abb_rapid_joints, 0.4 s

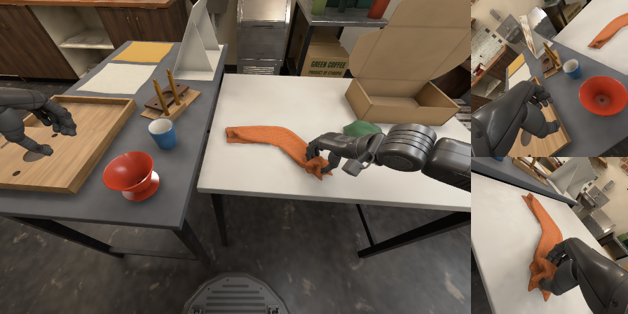R joints 97 74 -99 123 64 -43 31, 471 -243 -10, 10 6 -99, 87 48 11, 35, tips 14 18 125, 21 68 125, 4 68 125, -13 69 122, -28 73 109. L joints 82 89 -44 124 92 -81 24, 397 361 163, 0 0 -100, -98 21 0, 39, tips 15 -20 124, 21 -74 125, 4 -73 126, -13 -74 122, -27 -76 109. Torso joints 196. Base. Head 0 43. Camera 144 1 424, 63 0 -78, 0 -100 0
T_ROB_R: MoveAbsJ [97.4,74.2,-98.5,123.3,63.9,-42.6,31.0], vmax, fine, tool0;
T_ROB_R: g_MoveTo 35.2;
T_ROB_R: Set_thumb [14.1,18.2,124.7];
T_ROB_R: Set_index [20.9,68.4,125.3];
T_ROB_R: Set_middle [3.9,68.3,125.4];
T_ROB_R: Set_ring [-12.7,68.6,121.7];
T_ROB_R: Set_little [-27.7,72.6,109.4];
T_ROB_L: MoveAbsJ [82.3,89.4,-44.3,123.9,91.7,-80.6,24.1], vmax, fine, tool0;
T_ROB_L: g_MoveTo 38.5;
T_ROB_L: Set_thumb [15.1,-19.9,124.3];
T_ROB_L: Set_index [21.1,-73.6,125.1];
T_ROB_L: Set_middle [4.0,-73.3,125.6];
T_ROB_L: Set_ring [-12.6,-73.7,121.7];
T_ROB_L: Set_little [-27.5,-76.1,109.2];
Set_torso [195.9];
Set_base [0.0,0.0,0.0];
Set_head [0.1,43.1];

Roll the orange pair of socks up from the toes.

T_ROB_R: MoveAbsJ [96.1,74.2,-98.6,123.2,61.1,-40.2,32.6], vmax, fine, tool0;
T_ROB_R: g_MoveTo 19.7;
T_ROB_R: Set_thumb [14.6,26.8,124.7];
T_ROB_R: Set_index [20.9,60.4,125.3];
T_ROB_R: Set_middle [3.9,59.8,125.5];
T_ROB_R: Set_ring [-12.7,60.5,121.7];
T_ROB_R: Set_little [-27.7,64.5,109.4];
T_ROB_L: MoveAbsJ [82.4,89.3,-44.2,123.9,91.7,-80.7,24.2], vmax, fine, tool0;
T_ROB_L: Set_thumb [15.2,-20.0,124.3];
T_ROB_L: Set_index [21.0,-73.2,125.2];
T_ROB_L: Set_middle [3.7,-73.7,125.0];
T_ROB_L: Set_ring [-12.1,-74.3,121.3];
T_ROB_L: Set_little [-27.1,-76.2,109.1];
Set_base [0.1,-0.2,0.0];
